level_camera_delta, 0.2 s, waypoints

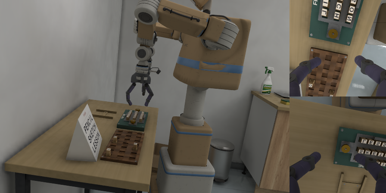R 25 301 1396, 0 100 -1, 4 -1 -100, 61, tips 0 -39 146, 0 38 146. L 3 302 1127, 0 100 0, 98 0 18, 60, tips 0 39 146, 0 -38 146. Base. Camera 443, 2 23 97, 99 -11 0

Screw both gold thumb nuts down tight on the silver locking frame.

done
